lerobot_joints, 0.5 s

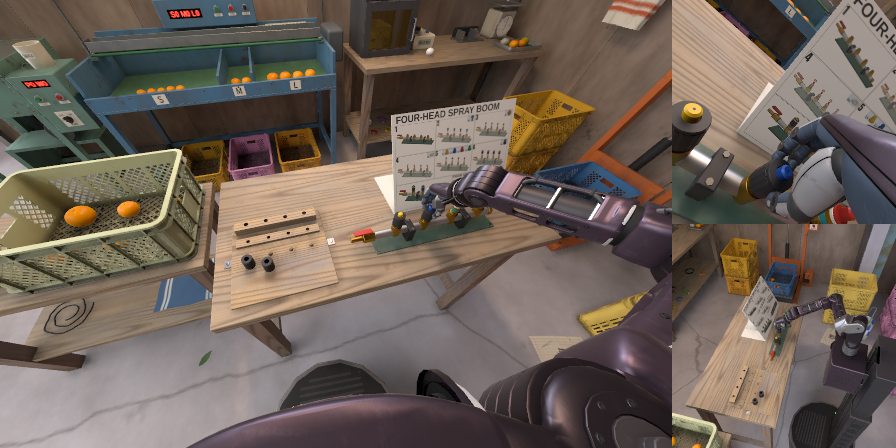R joints 83 77 -99 110 54 -48 49, 488 -338 102, 0 -1 -100, 100 -4 0, 24, tips 7 21 104, 21 59 105, 4 57 105, -8 34 49, -18 34 45. Torso joints 662. Base. Head -9 52. Camera 125 -16 568, 61 -10 -79, -16 -99 0
{"j1.pos": 82.6, "j2.pos": 77.4, "j3.pos": -98.5, "j4.pos": 109.6, "j5.pos": 54.4, "j6.pos": -48.1, "j7.pos": 49.5, "grip.pos": 29, "thumb_x.pos": 7.4, "thumb_y.pos": 21.4, "thumb_z.pos": 103.8, "index_x.pos": 21.2, "index_y.pos": 58.6, "index_z.pos": 105.3, "middle_x.pos": 4.5, "middle_y.pos": 56.7, "middle_z.pos": 105.3, "ring_x.pos": -7.8, "ring_y.pos": 34.0, "ring_z.pos": 49.4, "little_x.pos": -17.9, "little_y.pos": 33.8, "little_z.pos": 44.8, "t1.pos": 662.2, "forward.pos": 0.0, "left.pos": 0.0, "turn_left.pos": 0.0, "pan.pos": -9.2, "tilt.pos": 52.1}

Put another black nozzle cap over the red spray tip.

{"j1.pos": 86.2, "j2.pos": 78.7, "j3.pos": -95.8, "j4.pos": 110.8, "j5.pos": 61.6, "j6.pos": -51.5, "j7.pos": 41.8, "grip.pos": 48, "thumb_x.pos": 12.2, "thumb_y.pos": 13.5, "thumb_z.pos": 104.8, "index_x.pos": 21.2, "index_y.pos": 65.6, "index_z.pos": 105.3, "middle_x.pos": 5.2, "middle_y.pos": 65.0, "middle_z.pos": 105.1, "ring_x.pos": -7.8, "ring_y.pos": 33.0, "ring_z.pos": 53.1, "little_x.pos": -18.0, "little_y.pos": 33.8, "little_z.pos": 46.3, "t1.pos": 662.2, "forward.pos": 0.0, "left.pos": 0.0, "turn_left.pos": 0.0, "pan.pos": -9.2, "tilt.pos": 52.1}
